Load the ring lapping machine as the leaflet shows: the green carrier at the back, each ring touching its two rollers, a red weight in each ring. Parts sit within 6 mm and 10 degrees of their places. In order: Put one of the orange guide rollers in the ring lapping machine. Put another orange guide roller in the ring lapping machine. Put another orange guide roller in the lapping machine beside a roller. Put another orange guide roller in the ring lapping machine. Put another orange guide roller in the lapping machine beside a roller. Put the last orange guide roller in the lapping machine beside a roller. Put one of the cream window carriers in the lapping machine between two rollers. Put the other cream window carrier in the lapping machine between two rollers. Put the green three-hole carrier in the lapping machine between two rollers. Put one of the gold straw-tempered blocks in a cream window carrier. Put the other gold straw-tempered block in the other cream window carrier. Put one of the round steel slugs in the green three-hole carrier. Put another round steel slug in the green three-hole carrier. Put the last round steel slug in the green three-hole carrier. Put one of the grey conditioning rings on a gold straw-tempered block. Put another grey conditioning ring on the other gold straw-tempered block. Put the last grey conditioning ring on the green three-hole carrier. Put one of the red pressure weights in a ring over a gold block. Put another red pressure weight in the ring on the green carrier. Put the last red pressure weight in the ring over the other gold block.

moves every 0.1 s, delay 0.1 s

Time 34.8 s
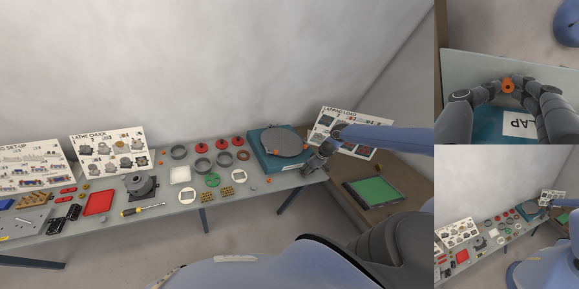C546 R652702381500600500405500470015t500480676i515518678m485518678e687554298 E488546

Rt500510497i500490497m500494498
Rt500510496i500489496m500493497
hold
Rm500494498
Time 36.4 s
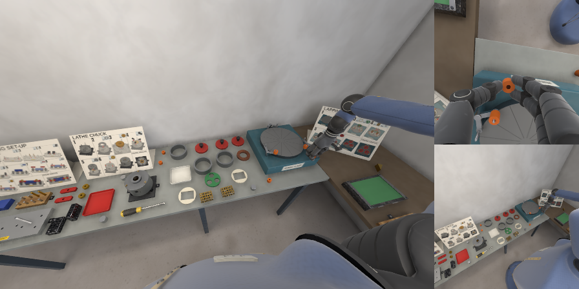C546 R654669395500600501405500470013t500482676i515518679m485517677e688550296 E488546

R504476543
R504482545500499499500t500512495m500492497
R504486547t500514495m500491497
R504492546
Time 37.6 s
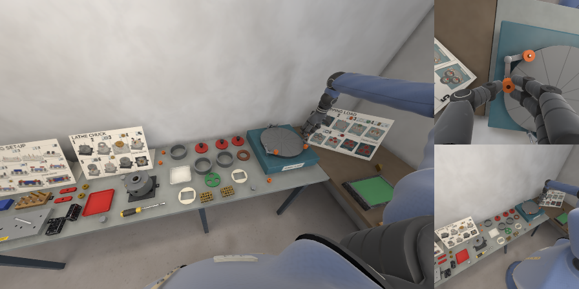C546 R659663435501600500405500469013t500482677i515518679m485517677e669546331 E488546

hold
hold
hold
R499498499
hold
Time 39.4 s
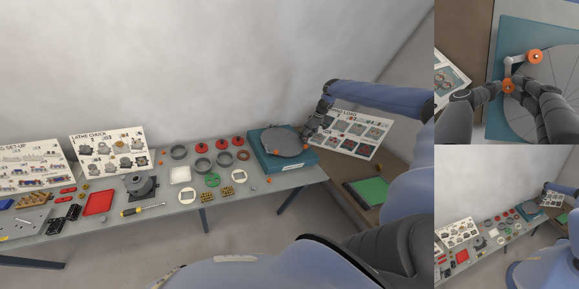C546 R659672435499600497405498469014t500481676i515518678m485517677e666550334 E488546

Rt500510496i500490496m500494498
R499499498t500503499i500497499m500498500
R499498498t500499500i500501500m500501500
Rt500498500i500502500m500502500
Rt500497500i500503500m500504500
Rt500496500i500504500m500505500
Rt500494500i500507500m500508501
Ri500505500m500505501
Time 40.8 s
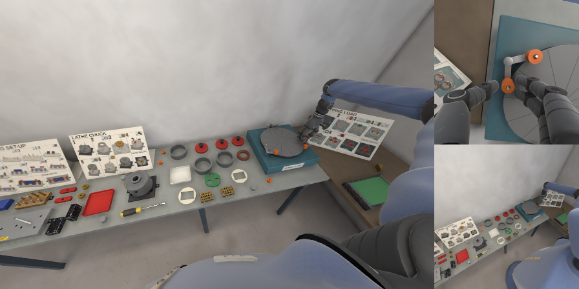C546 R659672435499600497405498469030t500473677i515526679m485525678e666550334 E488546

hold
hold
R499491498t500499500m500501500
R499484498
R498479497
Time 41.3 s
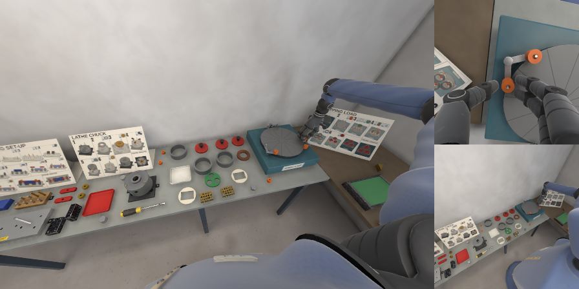C546 R659671435499600497405498469031t500473677i515526679m485525678e666550334 E488546

R496477495m500501500
R487482487
R477490478500500499500e508488490
R468497471501500499500e510490486
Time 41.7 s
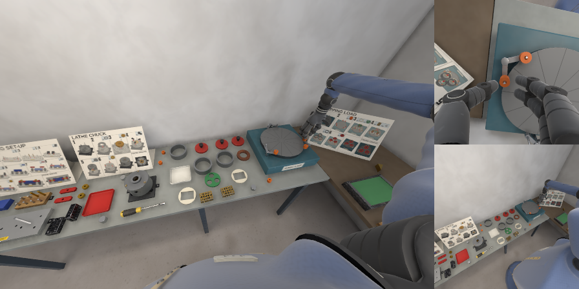C546 R657663432499600497405498469032t500472677i515526679m485526678e669547330 E488546

R464501466e513499483
R462505463e511504485
R462507464e509505488
R462508465500500501500e507505489
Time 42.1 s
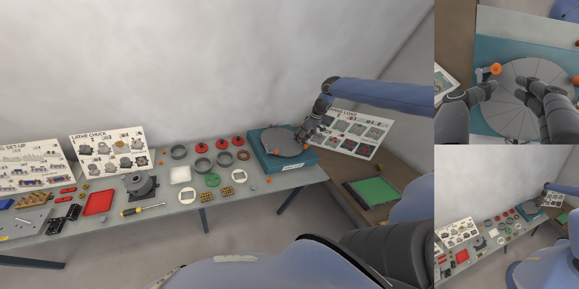C546 R642664419500600499405500469032t500472677i515526679m485526678e675545322 E488546

R462509464
R462509464
R462509464500500501500
R462510465
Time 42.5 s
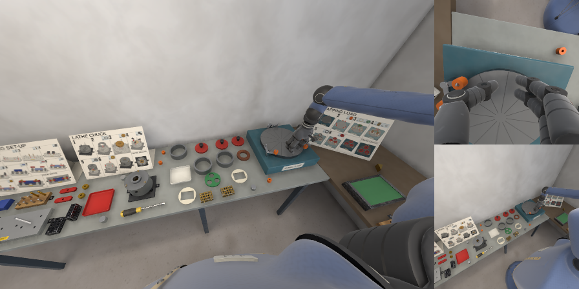C546 R625668404500600499405500469032t500472677i515526679m485526678e678547317 E488546

R462511465500500500500
R462511465e498503504
R462512465e498501504
R463512466500500501500
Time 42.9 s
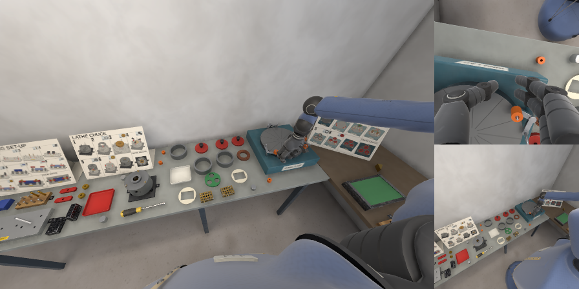C546 R609673389501600500405501469032t500472677i515526679m485527678e678549317 E488546

R464513466
R467512469
R472513473
R482518483
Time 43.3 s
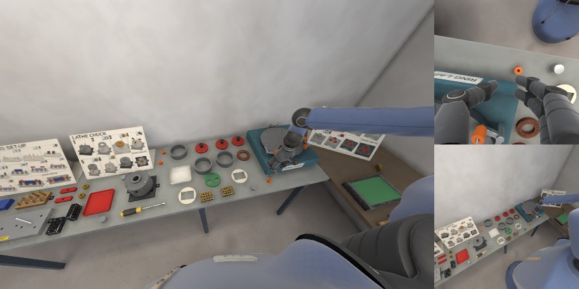C546 R594679375501600500405501469032t500472677i515526679m485527678e676551322 E488546

R491522491
R496523496
R498521498
R500512499
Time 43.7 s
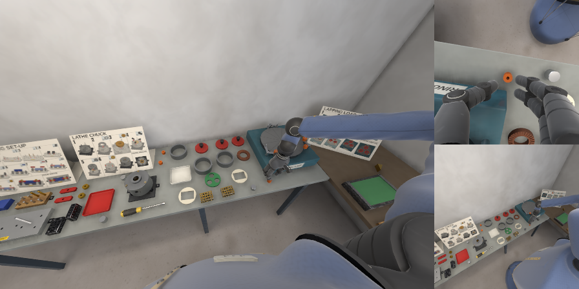C546 R588689370501600499405500469032t500472677i515526679m485527678e673555325 E488546

hold
hold
hold
R498507499
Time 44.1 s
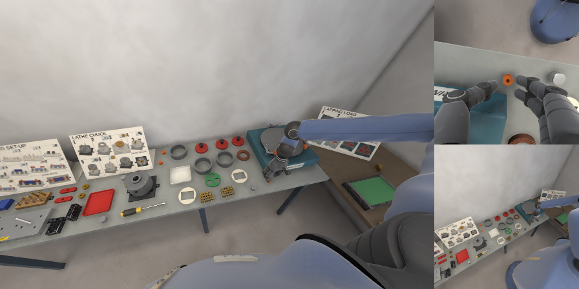C546 R589693370500600499405500469032t500472677i515526679m485527678e673557326 E488546

R498515500
R498517500
R499515499501500500500
R500511499
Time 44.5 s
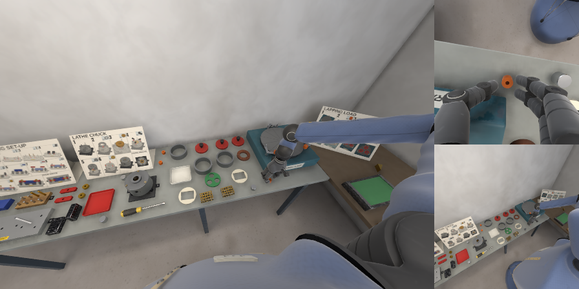C546 R588698370500600499405500469032t500472677i515526679m485527678e671559328 E488546

R500507499
R499504498
hold
hold
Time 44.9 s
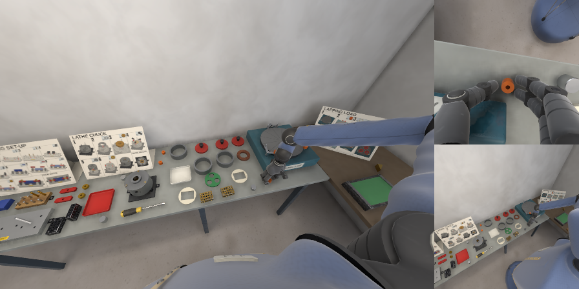C546 R588703370500600500405500469032t500472677i515526679m485527678e671561328 E488546

hold
Rt500505500i500494500m500494500
hold
Rt500505500i500494500
Rt500505500i500494500m500494500
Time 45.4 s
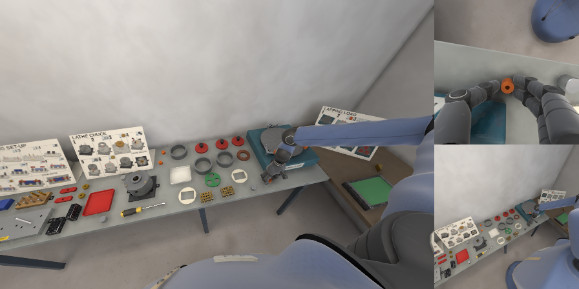C546 R588703370500600500405500469023t500476677i515522679m485522678e671561328 E488546

Rt500505500i500494500m500494500
Rt500505500i500494500m500494500
Rt500501499i500498499m500499499
Rt500506497i500494497m500496498
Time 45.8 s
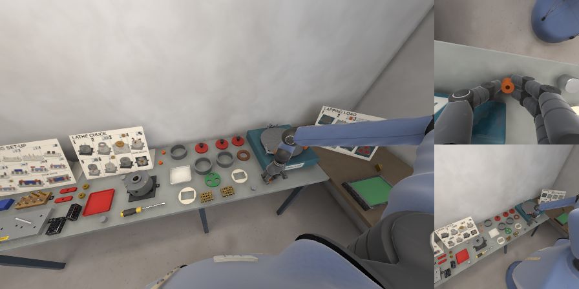C546 R588702370500600500405500469016t500479677i515518679m485518679e671561328 E488546

Rt500512495i500490496m500492496
Rt500515494i500488495m500489496
hold
hold
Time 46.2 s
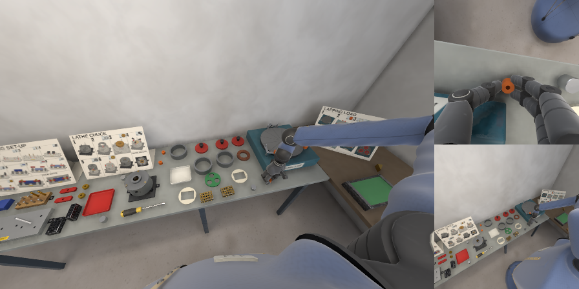C546 R588703370500600500405500469013t500481676i515517678m485516677e671561328 E488546

R499490499
R500479499m500492497
R500468499
R500460500e508484491
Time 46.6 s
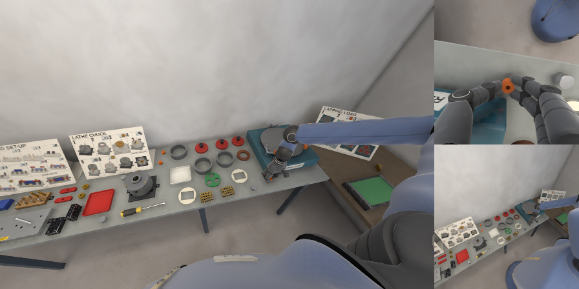C546 R588697370500600500405500469013t500481676i515517678m485515677e672559326 E488546

R502453507e508482491
R505450516e506483493
R507454526e502486498
R510460534e499487503
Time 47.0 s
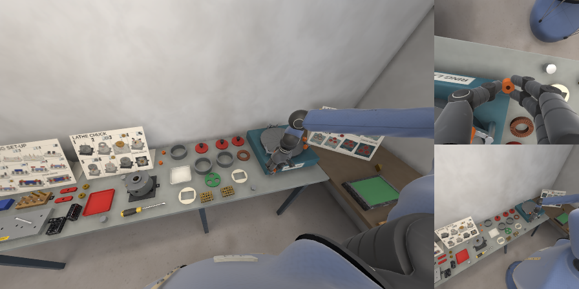C546 R590677375500600501405500469013t500481676i515517678m485515677e675552323 E488546

R512468540e495489508
R513472545e493492511
R514477547e490492514
R515482547i500487495m500494498e490494515
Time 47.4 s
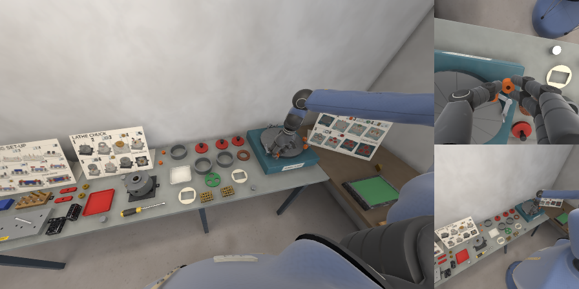C546 R596664394499600500405499469012t500481676i515517678m485514677e673547325 E488546

R515485548e487494518
R515487549e484489521
R515490550e479486525
R515492550e477491526
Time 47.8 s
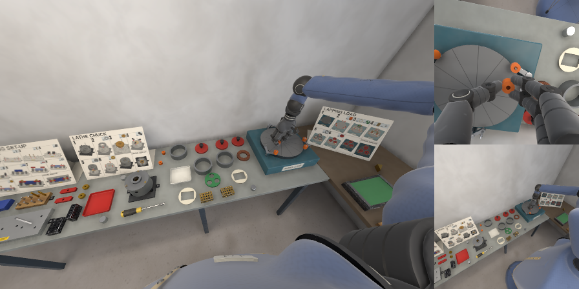C546 R603659416499600499405499469012t500481676i515517678m485515677e667543333 E488546

R515494550e476493526
R515496550501499500500e473491528
R515497550e469490530
R515499550501500499500
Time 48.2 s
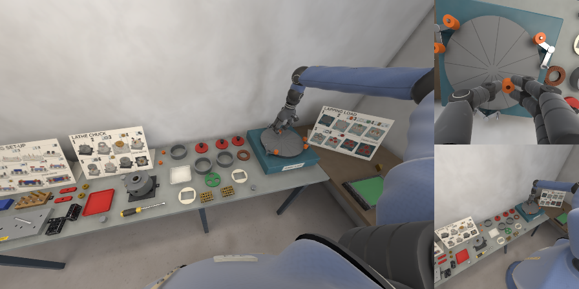C546 R611657439499600499405498468013t500481676i515517678m485516677e657538344 E488546

R515502550
R515504549
R515508548
R514510544
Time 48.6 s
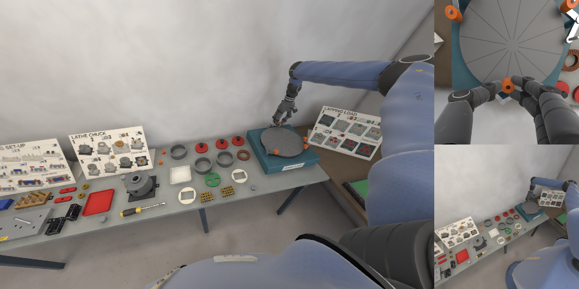C546 R618658461499600499405498469013t500481676i515517678m485516677e641537358 E488546

R510510534
R506510522
R503506509
R501501501
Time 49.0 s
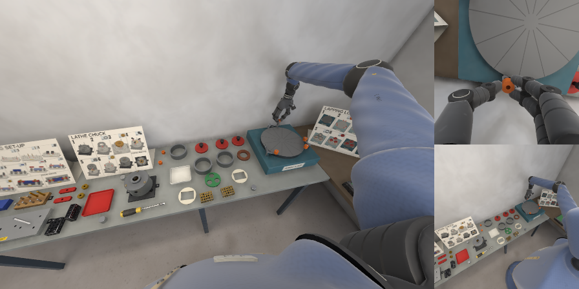C546 R622663475499600499405499469013t500481676i515517678m485516677e625544368 E488546

hold
hold
hold
hold
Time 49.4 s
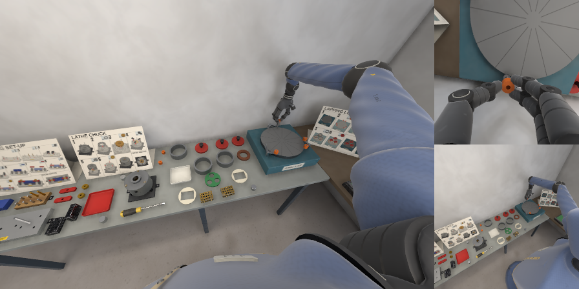C546 R623663475500600500405500469013t500481676i515517678m485516677e624544369 E488546

R499499498
R499500497
hold
hold
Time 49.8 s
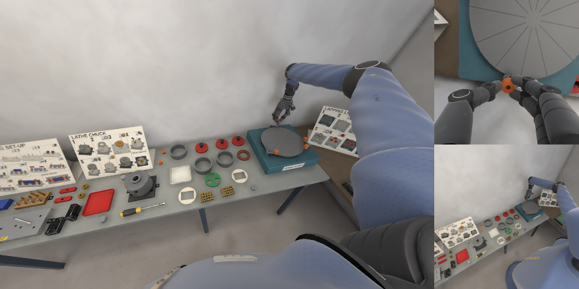C546 R623663475500600500405500469013t500481676i515517678m485516677e624544369 E488546

hold
R501502498
R502507498500500501500
R501509498
R500508499500500501500
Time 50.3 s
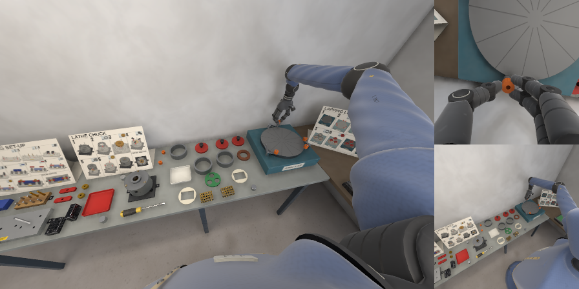C546 R623665475499600500405499469013t500481676i515517678m485516677e624546369 E488546

R499507499499500501500
R499508498
R499508497
R500507497
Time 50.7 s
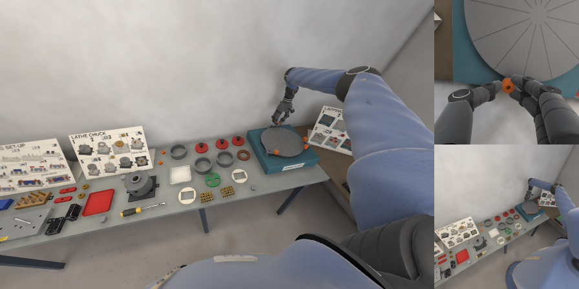C546 R623670475498600499405497469013t500481676i515517678m485516677e621549370 E488546

R500503498
hold
hold
R499499498t500509497i500490496m500495499e490503505
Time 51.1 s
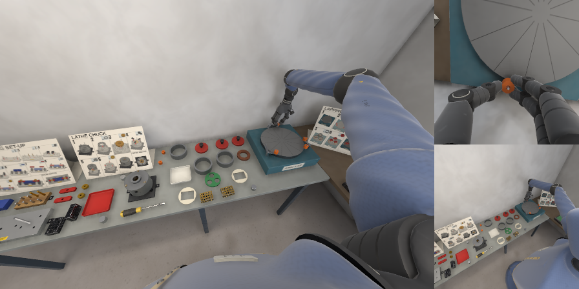C546 R624672475498600499405497469013t500481676i515517678m485516677e621551371 E488546

R499498498t500503499i500496499m500498500e490504504
Rt500499500i500501500m500501500e490507504
R499498497t500498500i500502500m500502500
Rt500497500i500503500m500503500
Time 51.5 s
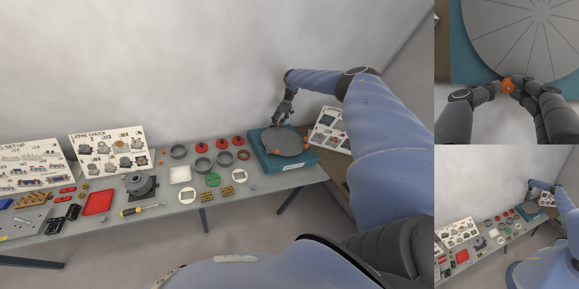C546 R624671476498600499405498469015t500480676i515518678m485516678e621549371 E488546

Rt500496500i500504500m500504500
Rt500494500i500507500m500508500
R499498498t500496500
Ri500503499
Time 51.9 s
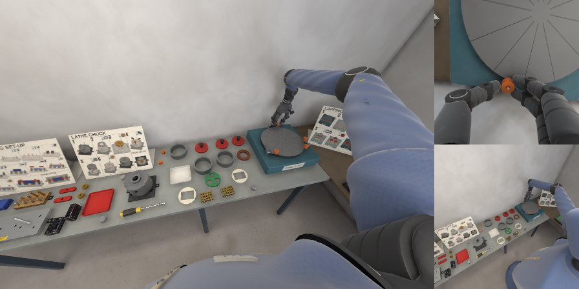C546 R623671475498600499405498469024t500475676i515522678m485521678e621549370 E488546

R499497498t500499500i500502499m500503500
R499490498501500501500i500501500
R499483497
R498477496
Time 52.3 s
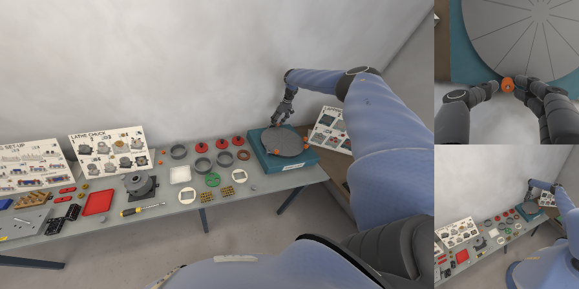C546 R623670475497600499405497468031t500473676i515526678m485526678e622548370 E488546

R492475496500499500500
R478478494501498500500
R464484491501498500500
R455489489500497500500
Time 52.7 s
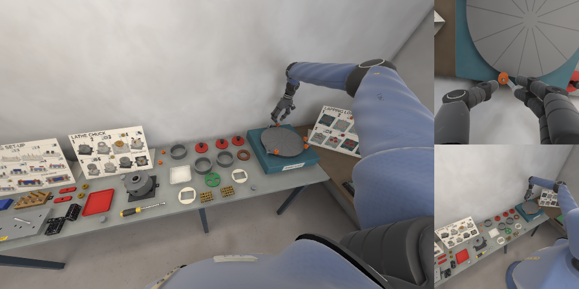C546 R619661474497600501406497467032t500472676i515527678m485527678e626542368 E488546

R449493488500496501500e493496504
R446496488500496501500e492496505
R447497488501497501500
R446499488501497501500
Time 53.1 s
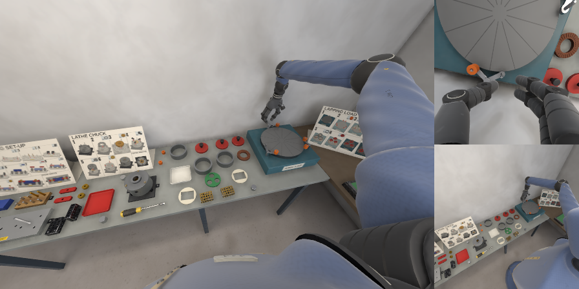C546 R598659470497600501407497462032t500472676i515527678m485527678e627539367 E488546

R447500488500497501500
R447501488500496501500
R447501488501496501500e480502510
R447502488501497501500
